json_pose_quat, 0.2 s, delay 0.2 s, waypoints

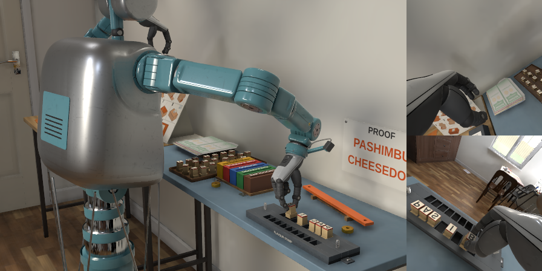R 291 -520 56, 4 -18 -98, -98 18 -8, 4, tips 16 33 124, 16 60 125, 7 45 63. L 412 250 429, 0 0 -100, -100 0 0, 39, tips 15 -19 124, 24 -74 125, 6 -74 125. Base. Camera -729 -1403 589, 61 75 -24, 77 -64 -3
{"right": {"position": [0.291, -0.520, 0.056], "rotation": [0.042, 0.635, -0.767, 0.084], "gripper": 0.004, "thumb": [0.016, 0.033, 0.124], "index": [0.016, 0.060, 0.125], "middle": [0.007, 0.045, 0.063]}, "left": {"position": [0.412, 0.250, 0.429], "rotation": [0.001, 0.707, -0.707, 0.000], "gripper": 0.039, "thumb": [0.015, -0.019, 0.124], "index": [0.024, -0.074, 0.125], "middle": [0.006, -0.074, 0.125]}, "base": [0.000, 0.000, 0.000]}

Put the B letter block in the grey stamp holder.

{"right": {"position": [0.289, -0.519, 0.050], "rotation": [0.054, 0.637, -0.766, 0.066], "gripper": 0.000, "thumb": [0.017, 0.051, 0.117], "index": [0.019, 0.043, 0.118], "middle": [0.006, 0.045, 0.062]}, "left": {"rotation": [0.000, 0.707, -0.707, 0.001], "index": [0.024, -0.074, 0.126], "middle": [0.006, -0.075, 0.125]}}
